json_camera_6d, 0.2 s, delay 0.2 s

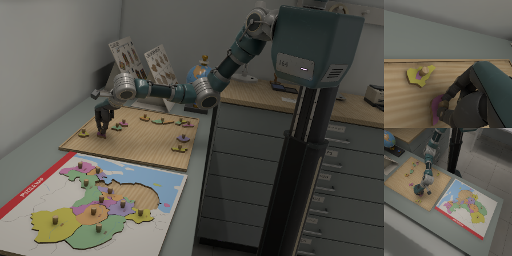R -337 5 1421, -14 93 34, -66 -35 66, 1, tips 15 35 124, 16 58 125, 7 43 69, -10 40 62, -21 39 56. Base. Camera 564, 14 -93 -33
{"arm": {"position": [-0.337, 0.005, 1.421], "rotation": [-0.734, 0.130, -0.666, -0.663, -0.347, 0.664], "gripper": 0.001, "thumb": [0.015, 0.035, 0.124], "index": [0.016, 0.058, 0.125], "middle": [0.007, 0.043, 0.069], "ring": [-0.010, 0.040, 0.062], "little": [-0.021, 0.039, 0.056]}, "base": [0.000, 0.000, 0.000]}

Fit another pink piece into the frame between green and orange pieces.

{"arm": {"position": [-0.336, -0.004, 1.417], "rotation": [-0.734, 0.130, -0.666, -0.663, -0.346, 0.664], "gripper": 0.000, "thumb": [0.016, 0.042, 0.122], "index": [0.017, 0.052, 0.124], "middle": [0.007, 0.043, 0.066], "ring": [-0.010, 0.041, 0.058], "little": [-0.020, 0.040, 0.053]}, "base": [0.000, 0.000, 0.000]}
